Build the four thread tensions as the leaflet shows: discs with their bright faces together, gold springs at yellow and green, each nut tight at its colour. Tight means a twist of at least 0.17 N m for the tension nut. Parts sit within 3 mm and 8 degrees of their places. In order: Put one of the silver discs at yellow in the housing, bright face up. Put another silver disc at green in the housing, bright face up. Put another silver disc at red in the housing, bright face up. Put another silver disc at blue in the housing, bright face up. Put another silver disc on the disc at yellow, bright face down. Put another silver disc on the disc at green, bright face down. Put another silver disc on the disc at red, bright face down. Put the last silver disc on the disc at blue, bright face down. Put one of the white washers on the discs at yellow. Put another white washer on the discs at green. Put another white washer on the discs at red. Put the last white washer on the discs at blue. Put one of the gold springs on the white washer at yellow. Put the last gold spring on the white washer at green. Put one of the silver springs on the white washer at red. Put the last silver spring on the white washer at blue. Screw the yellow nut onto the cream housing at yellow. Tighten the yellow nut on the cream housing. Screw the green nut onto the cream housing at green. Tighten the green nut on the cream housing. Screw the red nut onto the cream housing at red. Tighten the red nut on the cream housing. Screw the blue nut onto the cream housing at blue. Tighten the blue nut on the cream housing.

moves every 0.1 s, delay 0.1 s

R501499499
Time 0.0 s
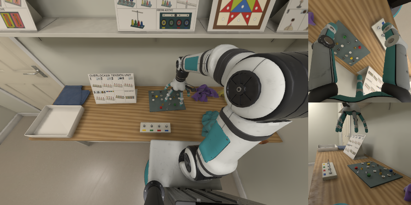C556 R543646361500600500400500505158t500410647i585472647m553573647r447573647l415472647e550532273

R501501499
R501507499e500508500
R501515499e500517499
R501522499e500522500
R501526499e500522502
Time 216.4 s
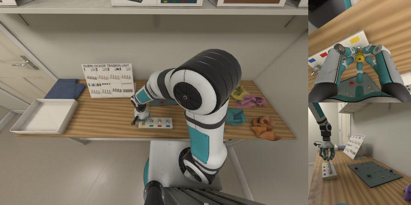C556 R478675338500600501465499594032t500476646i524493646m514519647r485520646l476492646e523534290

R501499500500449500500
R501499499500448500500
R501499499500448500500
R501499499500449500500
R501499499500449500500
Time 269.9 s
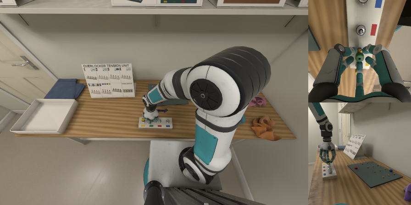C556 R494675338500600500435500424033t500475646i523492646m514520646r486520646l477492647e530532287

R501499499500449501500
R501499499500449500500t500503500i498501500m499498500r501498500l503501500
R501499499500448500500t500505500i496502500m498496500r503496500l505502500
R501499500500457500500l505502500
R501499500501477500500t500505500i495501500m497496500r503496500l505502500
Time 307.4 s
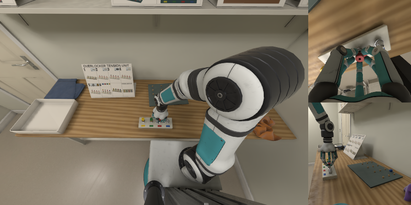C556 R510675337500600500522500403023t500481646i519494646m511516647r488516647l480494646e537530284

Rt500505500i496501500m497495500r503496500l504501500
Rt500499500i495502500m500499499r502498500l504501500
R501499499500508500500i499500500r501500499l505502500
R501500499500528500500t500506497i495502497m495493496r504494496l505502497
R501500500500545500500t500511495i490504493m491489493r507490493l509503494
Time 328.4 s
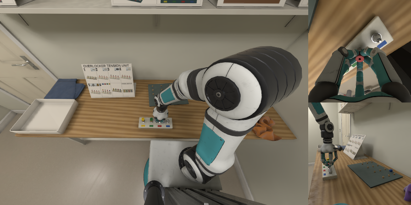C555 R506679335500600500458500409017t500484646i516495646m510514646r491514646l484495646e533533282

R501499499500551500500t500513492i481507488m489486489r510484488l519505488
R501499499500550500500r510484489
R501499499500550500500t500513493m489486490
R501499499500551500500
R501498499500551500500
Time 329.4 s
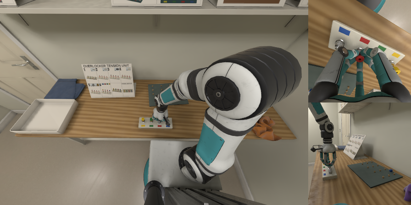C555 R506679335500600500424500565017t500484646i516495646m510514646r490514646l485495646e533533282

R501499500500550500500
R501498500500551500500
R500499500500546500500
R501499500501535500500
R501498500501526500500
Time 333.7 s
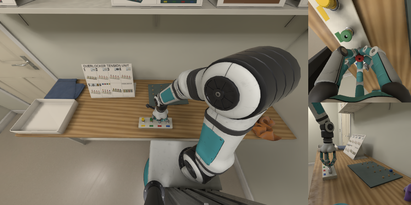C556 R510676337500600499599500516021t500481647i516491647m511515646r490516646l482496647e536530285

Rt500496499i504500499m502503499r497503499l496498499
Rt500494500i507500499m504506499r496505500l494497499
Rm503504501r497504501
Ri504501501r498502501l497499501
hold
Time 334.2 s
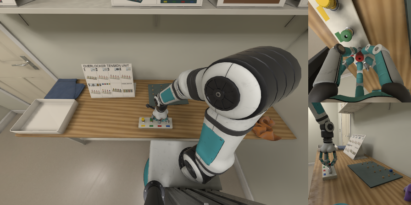C555 R510676337500600499599500516033t500475646i523492646m514520646r486520646l476493646e536530285

Rl500500501
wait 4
R501500499
hold
R501500500
hold
hold
R501496499
R501493499t500501500l501500500
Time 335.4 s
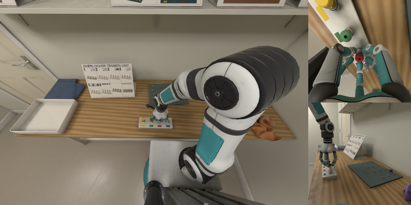C556 R510676337500600499599500516033t500475646i523492646m514520646r486520646l476493647e537530284

R501488499501498500500t500502499i496501498m498497498r502497498l505501498
R501484500501495500500t500500501i499500500m500499500r500499500l501500500
R502485504500490500500t500502500i496501499m498497499r502497499l504501499
R505488510500485500500t500505498i493502497m496494497r504494497l508502497
R508491517500481500500t500499500i501500501m501501501r499501501l498499500
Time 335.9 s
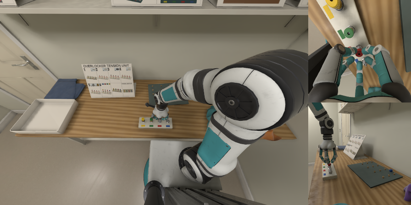C555 R511669339500600500596500527028t500477646i521493646m513518646r487518645l480493646e539529280

R510494525500477500500t500498501l496499501
R513497532499473500500
R515499537500470500500
R516500538500466500500
R516499539501463500500
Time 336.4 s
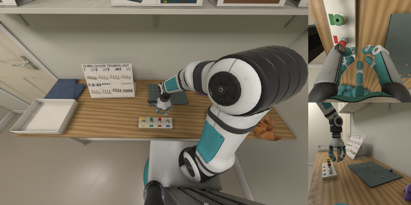C555 R517667355500600500571500570031t500476647i522493647m514519647r486519647l477493646e539531290

R516499539501461500500
R517499539501459499500
R517499539501457500500
R516499538500456500500
R516499538501455500500
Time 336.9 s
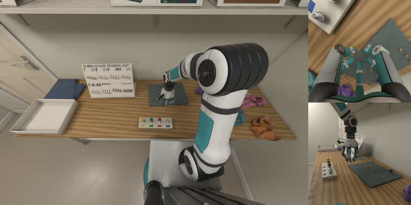C555 R521670375500600500500500600032t500476647i522493647m514519647r486519647l477493646e536540302

R516499539501454500500
R516499539501453500500
R516499539501453499500
R516499538501455499500
R516499538500456500500
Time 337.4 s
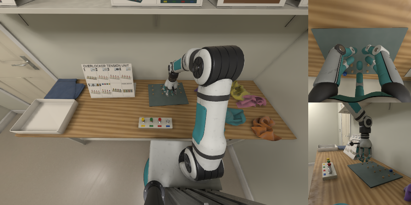C555 R530670397500600500423500563032t500476647i522493647m514519647r486519647l477493646e539549316

R517499539500456500500
R516499539501458500500
R516499538501460500500
R516499538501462500500
R516500539501465500500
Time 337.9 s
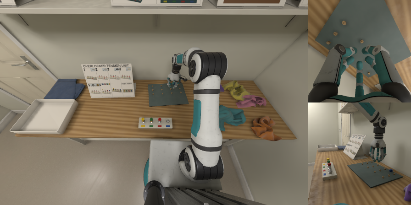C555 R538670419500600499401500489032t500476647i522493647m514519647r486519647l477493646e542563330

R516501538501468500500
R514502533501471500500
R512503527501475500500
R509505521501480500500
R507507515500484500500
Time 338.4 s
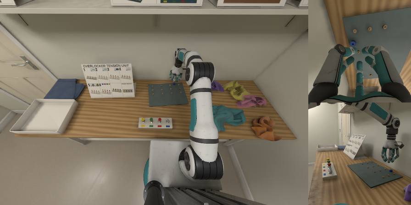C555 R545672437500600500422500438032t500476647i522493647m514519647r486519647l477493646e545581341

R504507508500488500500
R502506503501493500500
R501503500501497500500
hold
hold
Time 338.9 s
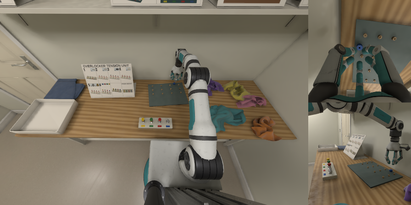C555 R546675441500600500432500426032t500476647i522493647m514519647r486519647l477493646e545585343

hold
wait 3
R500503499
R500508499
R500516499
R501521499
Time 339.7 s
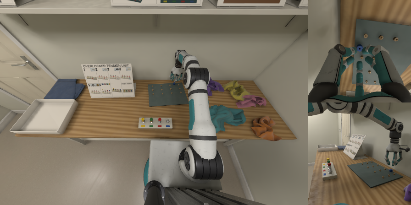C555 R546680441500600500432500426032t500476647i522493647m514519647r486519647l477493646e545587343

R501523499
R501522499
R501517498
R501511499
R501506499
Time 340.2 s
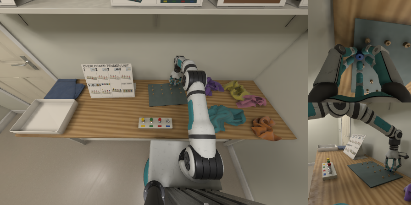C555 R546690441500600500432500426032t500476647i522493647m514519647r486519647l477493646e545593345

R500502499
R500500499
Rt500502500i498501500m499499500r501499500l501500500
Rt500505500i495502500m497496500r503496500l504501500
R501499498t500505500
Rt500505500i494502500m497496500r503496500l504501500
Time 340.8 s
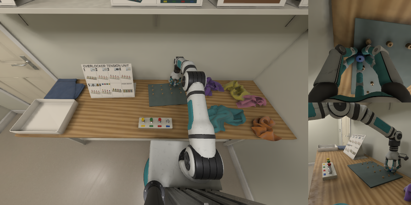C555 R546691441500600500432500426026t500479647i520494647m513517647r487517647l479493646e545593345

Rt500505500i494502500m497496500r503496500l504501500
Rt500505500i494502500m497496500r503496500l504501500
Rt500500499i499500499m499499499r500500499l505502500
Rt500504498i493502497m497495497r504495497l504501498
Rt500508495i488504492m493490493r507490493l509503494
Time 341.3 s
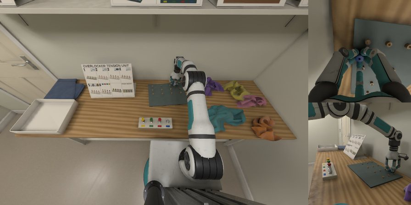C555 R546691441500600500432500426021t500482647i517495648m511515647r489515647l483494648e545593346

Rt500512494i483505490m490486491r510486491l514505491
Rt500512494i483505490r510486491
R501497499l514504492
R501496499
R501493499
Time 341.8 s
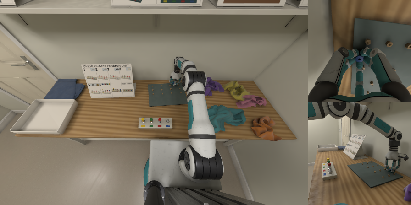C555 R546691441500600500432500426017t500484647i515495647m510513646r489514647l483495646e545593345

R501491499
R501490499
R500492499
R500495499
hold
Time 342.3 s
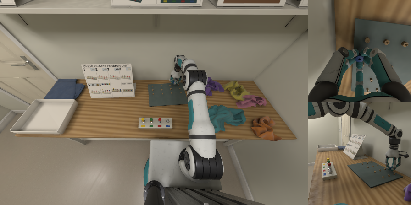C555 R546687441500600500432500426017t500484647i515495647m510513646r489514647l483495646e545591345

hold
R501494499500499500500
R501488498500498500500
R500479496500497501500
R500472493500496501500
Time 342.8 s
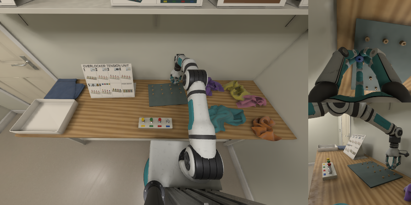C555 R546684441500600500434500425017t500484647i515495647m510513646r489514647l483495646e545588344

R498468486500494500500
R495471477500493500500
R493481465500492500500
R491491456500491500500
R489496451500490500500
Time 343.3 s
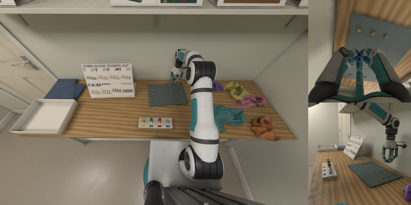C555 R543671429500600500444500417017t500484647i515495647m510513646r489514647l483495646e544566332

R489498448499489500500
R489499447499489500500
R489499447499488500500
R489499447499488500500
R489499447500488500500i485505491l515503491
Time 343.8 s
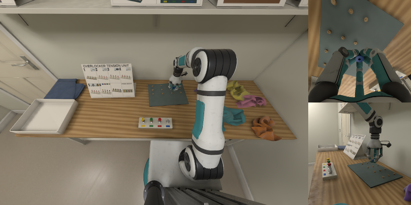C555 R537670400500600500463500407017t500484647i515495647m510513646r489514647l483495646e541548315

R488499447500488500500
R489499447499489501500
R489499447499489501500
R489499447499489500500
R489499447499490500500
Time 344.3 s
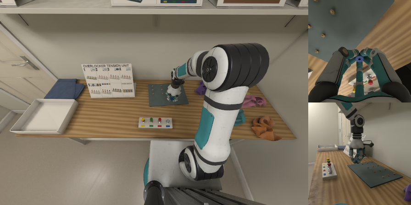C555 R531670372500600500485500401017t500484647i515495647m510513646r490514647l484494646e540537295

R488499448499491500500
R489500448500491500500
R490500450500492500500
R491501457499494501500
R493503466499495501500
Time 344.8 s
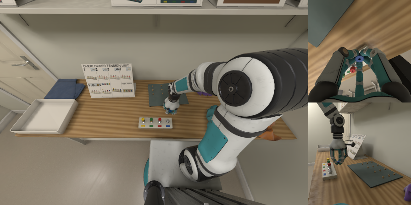C555 R524671344500600501501501400017t500484647i515495647m510513646r490514647l484494646e540531277

R496505477499496500500
R498506487
R499505494
hold
R501501499500500501500
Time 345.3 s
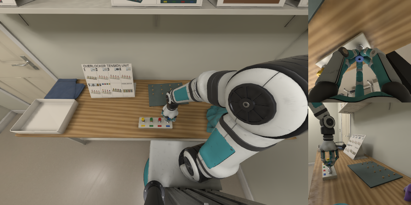C555 R526670337500600500505500400017t500484647i515495647m510513646r490514647l484494646e543528277

hold
Rm492487492r510488491l514504492
hold
hold
R502501500
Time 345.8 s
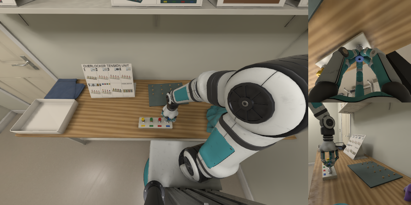C555 R526671337500600500505500400017t500484647i515495647m510513646r490514646l484495646e543528277

R502503500
R502504500
R502505500
R501504499
R501503499
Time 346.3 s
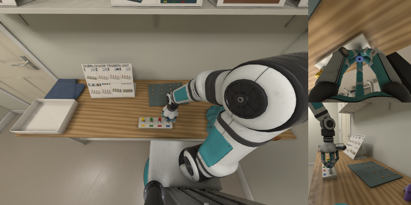C555 R526673337500600500505500400017t500484647i515495647m510513646r490514646l484495646e543528279

R501502499
R501501500
R501501500
R501502499
R501502499
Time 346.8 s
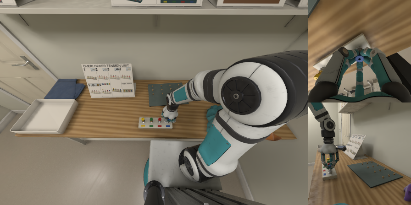C555 R526674337500600500505500400017t500484647i515495647m510513646r490514646l484495646e542529281

R501502500t500512493m491488492r509487492
R501501500
R501501500
hold
hold
R501501499500521500500
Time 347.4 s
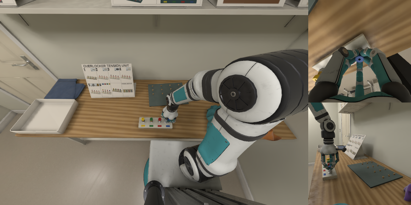C555 R526675337500600500505500400017t500484646i515496647m510514646r490514647l483495646e542529282

R501501499500543500500
R501501499500551500500
R501501500500552500500
R501501500500551500500
R501501500500551500500t500511494m490488492r508486492l515502492
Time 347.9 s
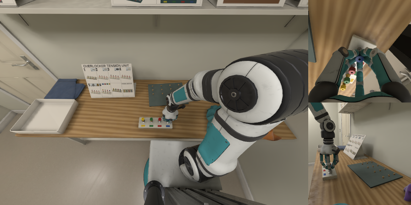C555 R526675337500600500431500427017t500484646i515495647m510513647r490515647l483495646e542529281

R501501500500552500500
R501501500500552500500
R501501501500551500500
R501501501500551500500
R501501501500552500500
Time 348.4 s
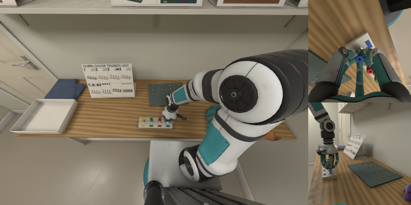C555 R526675337500600500401500515017t500484646i515495647m510514647r490514647l484495646e542529282

R501501501501552500500
R501501501501551500500
R502501501500551500500
R502501501500552500500
R502501501500552500500
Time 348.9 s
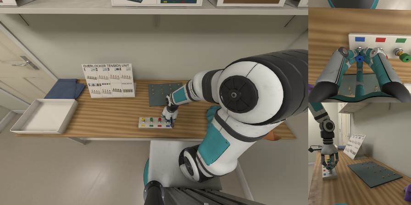C555 R526675337500600500457500590017t500484646i516495647m510513647r490514646l484495646e542529282

R502501501500552500500
R502501500500552500500
R502501500500551500500
R502501500500551500500
R502501500500552500500
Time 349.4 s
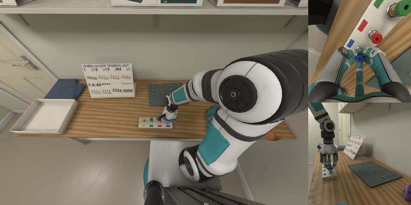C555 R526675337500600500550500586017t500483647i516495647m510513646r490514646l484494646e542529282

R502501500500552500500
R502501500500551500500
R502501500500551500500
R502501500500552500500
R502501499500552500500
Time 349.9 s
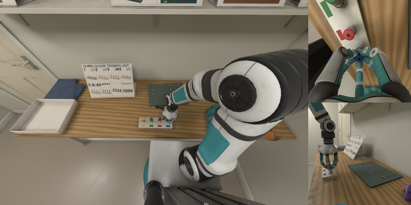C555 R526675337500600500600500507017t500483647i515495647m510513646r490513646l484494646e542529282

R502501499500552500500
R502501499500551500500
R501501499500551500500
R501501500500548500500t500509495i489504494m493492494r506490494l511502494
R501501500500529500500t500503498i496501498m497497498r502497498l504501498
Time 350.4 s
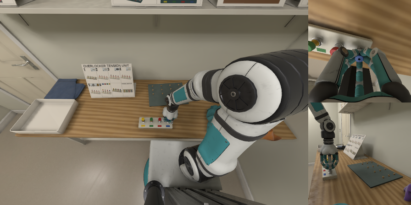C555 R526675337500600500562500422017t500483647i515495647m510513646r490514647l483494646e542529282

Rt500499500i501500500m501500500r500500499l499500500
R501501500500500500500r500500499
R501501500500494500500t500499500i501500500m501500500r499500500
R501500499500476500500t500499500m500501500l500499500
R501500499500458500500t500497500i503499500m501502500r499502500l497499500
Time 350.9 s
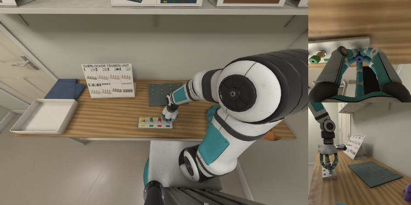C555 R526675337500600500556500417021t500481647i517495647m511514647r488515647l482494646e542529282

R501500500500450500500t500494500i507497500m504506500r497505500l493498500
R501499500500448500500m503505500
R501499499500448500500t500497500i504499500r498503500l497499500
R501499499500449500500
R501499499500449500500l501501500
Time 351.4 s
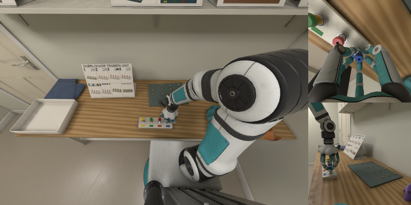C556 R526676337500600500600500498032t500476647i523492647m514520647r485519647l476492646e542529282

R501499500500449500500
R501500500500449500500
R501500499500448500500
R501499499500448500500
R501499499500449500500
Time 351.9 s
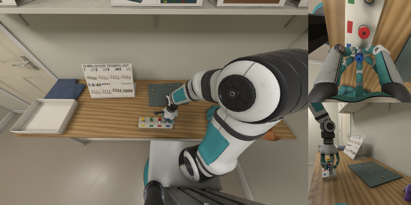C556 R526676337501600500557499582033t500476647i523493647m514520647r485519647l477493646e542529281

R501499500500449500500
R501499500500448500500
R501499499500448500500
R501500499499449500500
R501500500499449500500
